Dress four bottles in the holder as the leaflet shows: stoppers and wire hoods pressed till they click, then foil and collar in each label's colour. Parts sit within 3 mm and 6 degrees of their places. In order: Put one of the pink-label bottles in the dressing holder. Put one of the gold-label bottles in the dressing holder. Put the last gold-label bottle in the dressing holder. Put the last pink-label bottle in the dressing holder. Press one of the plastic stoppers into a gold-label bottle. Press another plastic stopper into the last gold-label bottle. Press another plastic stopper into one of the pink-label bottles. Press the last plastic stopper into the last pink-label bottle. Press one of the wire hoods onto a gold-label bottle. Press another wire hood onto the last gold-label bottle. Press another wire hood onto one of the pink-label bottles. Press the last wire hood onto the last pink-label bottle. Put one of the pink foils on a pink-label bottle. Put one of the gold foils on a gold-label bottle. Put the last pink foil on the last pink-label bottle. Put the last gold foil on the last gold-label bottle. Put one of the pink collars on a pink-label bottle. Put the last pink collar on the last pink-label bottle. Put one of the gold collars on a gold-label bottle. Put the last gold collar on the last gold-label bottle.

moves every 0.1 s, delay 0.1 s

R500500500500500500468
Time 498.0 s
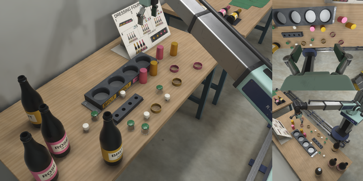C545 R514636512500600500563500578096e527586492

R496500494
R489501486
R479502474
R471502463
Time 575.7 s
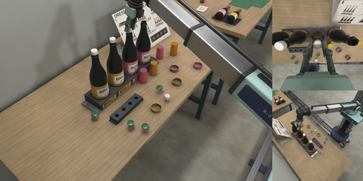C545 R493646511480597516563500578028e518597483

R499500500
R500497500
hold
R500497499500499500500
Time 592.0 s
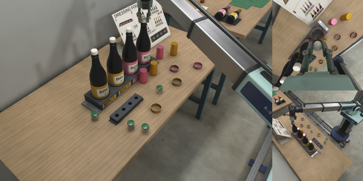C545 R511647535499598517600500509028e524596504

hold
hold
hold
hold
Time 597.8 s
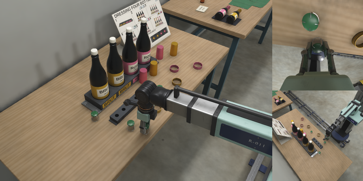C545 R510717414500600500545500589034e530657400

R500476500500501500500
R500459500500502500500
R499448501500502500500
R497440503500502500500
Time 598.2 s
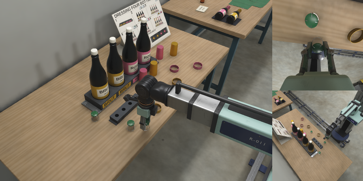C545 R510705414500600500547500588034e531647400

R494436506500503500500
R489436510500503500500
R486437513500503500500
R481439517500503500500
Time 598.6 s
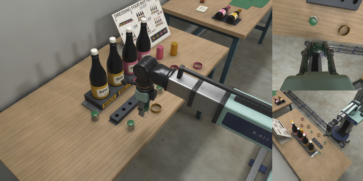C545 R507683417500600500550500587034e528629402

R477442520500503500500
R473445524499503500500
R469448528499504499500
R465452532500504500500
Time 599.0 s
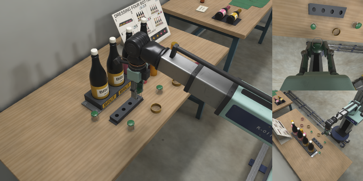C545 R499663425500600500553500585034e519612411

R462457534500503500500
R460462536500503500500
R458465538500503500500
R457468539500504500500
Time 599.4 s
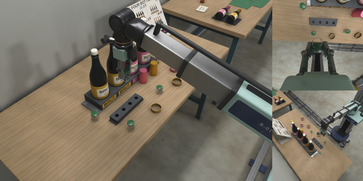C545 R485649437500600500556500583034e504599423

R456470540
R456470540500503500500
R456471540501503500500
R457472539501503500500
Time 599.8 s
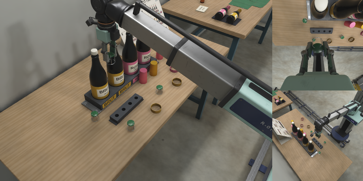C545 R469638451500600500560500580034e488589437

R459474537501503500500
R465481532
R472491525500502501500
R482503516
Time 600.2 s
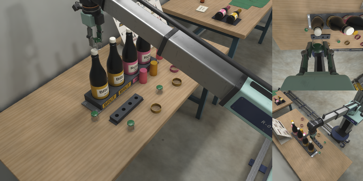C545 R457631463501600500562500579034e475582448

R490512509
R496512504
R499507501
hold
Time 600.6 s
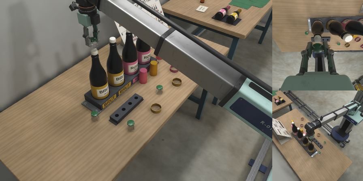C545 R454635465500600500562500578034e473585451

hold
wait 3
R500508500
R501517499
R501526499
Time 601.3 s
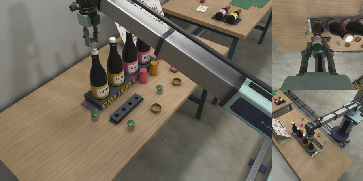C545 R454636465500600500562500578034e474587450

R501528500
R500527500
R500525500
R500520500
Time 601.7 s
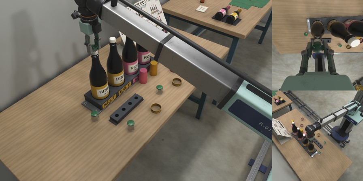C545 R454646465500600500562500578034e474595450

R500516500
R500513500
R500513500
hold
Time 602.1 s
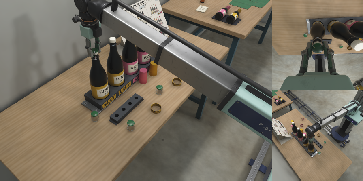C545 R454648465499600501562500578034e474597450

hold
R500508500
R500504500
R500500500
R501497500
hold
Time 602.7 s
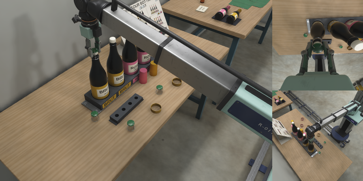C545 R454648465500600500562500578034e474596450

hold
R501497500500500499518
hold
hold
hold
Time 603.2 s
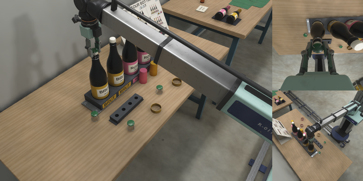C545 R454648465500600500562500578034e474596450

hold
hold
hold
R499501500
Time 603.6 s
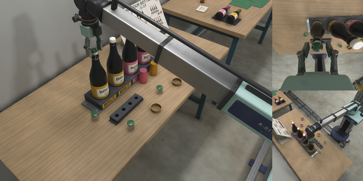C545 R455647465500600500562500578052e474596450

hold
hold
R500489500500501500500
R500478499500502500506
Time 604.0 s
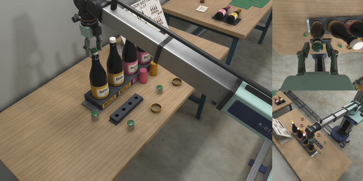C545 R454646465500600500563500578052e474595450

R499466493500505500500
R498464486500508500500
R496474473500511500500
R495488461500513500500
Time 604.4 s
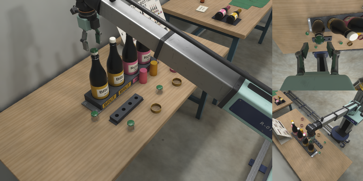C545 R454635461500600500569500573058e473585446

R493506450500516500500
R492519445500518500500
R492532447499519500500
R494541454499520500500
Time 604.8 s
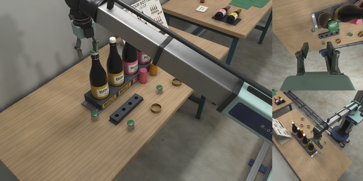C545 R451640443500600500582499557058e471589430

R496551467500521500500
R497558479500521500500
R498563489500521500500
R499565496500521501500
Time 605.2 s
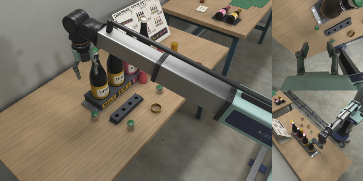C545 R450659433501600500594499534058e471607421

R500565499500521501500
R500565500500520501500
R500564500500519500500
R500564500500519500500
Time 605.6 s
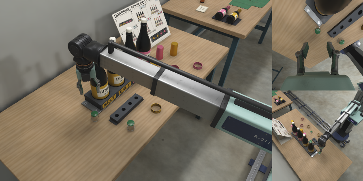C545 R450682433500600500599500510058e471627421

R500561500500517500500
R501555500500515500500
R501543500500511500500
R500531500500507500500
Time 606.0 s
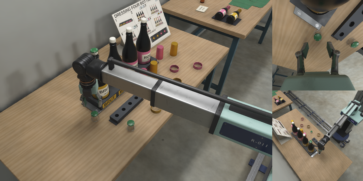C545 R450702433500600500600500491058e471644421

R500517500
hold
hold
hold
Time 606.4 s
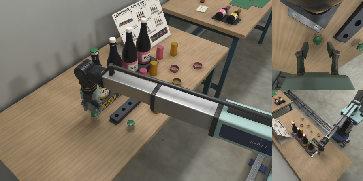C545 R450706433500600500599500488058e471648421

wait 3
R500507500500501501500
R500515500
R500523500
R500526500500500500500
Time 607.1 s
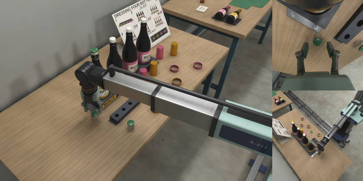C545 R450710433500600500599500487058e472652421

R500523500
R500518500
R500510500
hold
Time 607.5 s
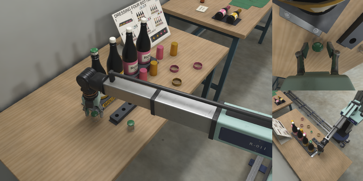C545 R450717433500600500599500488058e472658421

hold
R500500500500500500466
hold
hold
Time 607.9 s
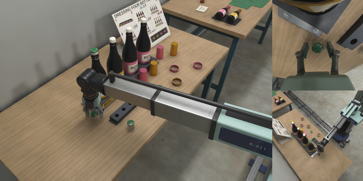C545 R450717433500600500599500488054e472658421

hold
hold
hold
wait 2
R500489500500499500500
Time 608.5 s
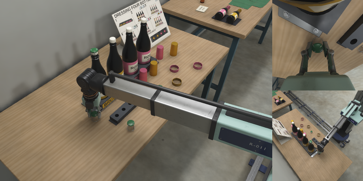C545 R450717433500600500599500488034e472658421

R500475500500497500500
R500457500500493500500
R500445500500490500500
R500438500500488500500
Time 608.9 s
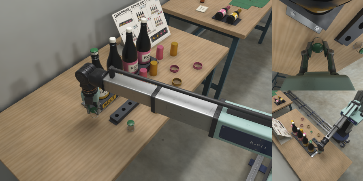C545 R450705433500600500600500494034e472647421

R500434500500487500500
R500433500500486500500
R500432500500485500500
R500432500500485499500
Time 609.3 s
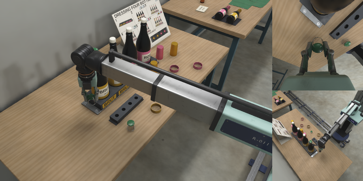C545 R450682433499600500599501511034e472627421

R500432500500484499500
R501433503500484500500
R503434508500484500500
R507437516500484500500
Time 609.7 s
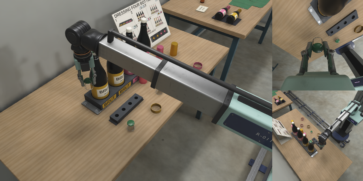C545 R450658434500600500595500530034e472605422

R510440525500483499500
R514448535500483500500
R518456545500484500500
R522467553500484500500
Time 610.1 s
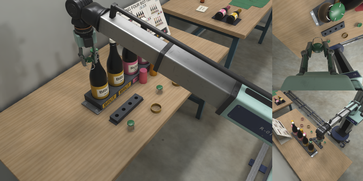C545 R455639445500600500587500549034e475588432

R524476558500484499500
R525484560500484499500
R525489561500485500500
R525491562500486500500
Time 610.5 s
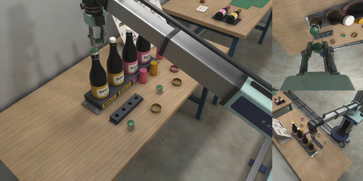C545 R463631466500600500576500565034e482582451

R525492560500487500500
R522497553501489500500
R518503543501491500500
R511512528501493500500
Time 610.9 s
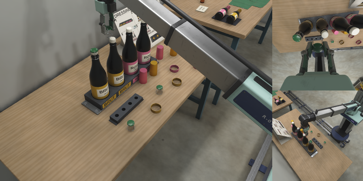C545 R471630485500600500566500575034e488580468

R506516515500495500500
R502514505500497500500
hold
hold
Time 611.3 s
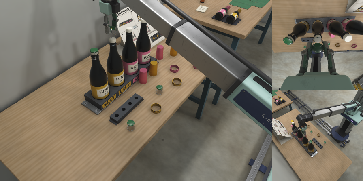C545 R473635489500600500563500578034e490584472

hold
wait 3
R500508500
R500517500
R500526500
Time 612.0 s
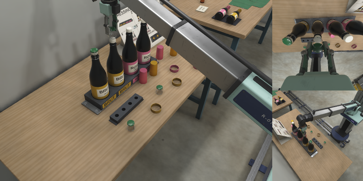C545 R473637488500600500563500578034e490587472

R500528500
R500527500
R500525500
R500521500
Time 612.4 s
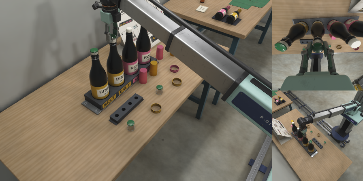C545 R473647489500600500563500578034e490595471

R500517500
R500513500
hold
R500513500
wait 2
R500508500
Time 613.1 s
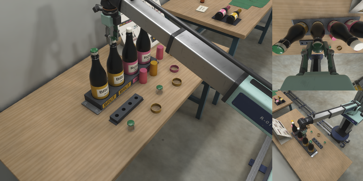C545 R473648488499600500563500578034e490597471

R500504500
R500500500
R500497500
hold
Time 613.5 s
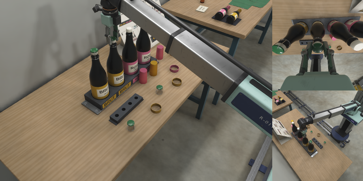C545 R473648489500600500563500578034e490596471

hold
R500497500500500500518
hold
hold
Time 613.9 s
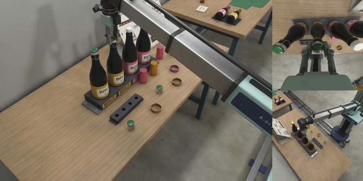C545 R473647488500600500563500578046e490596471

hold
hold
hold
R500489500500500500506
R500478499500501500500
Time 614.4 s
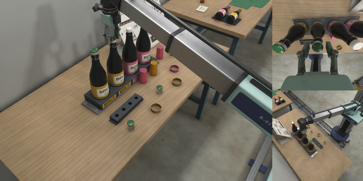C545 R473647489500600500563500578055e490595471

R502469496500502500500
R503470490500504500500
R506484481500505500500
R508501473500506500500
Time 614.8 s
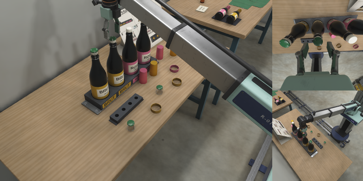C545 R473637487500600500565500576058e491586469

R511521464500508500500
R512535459500510500500
R513543456500511500500
R514545455500512500500
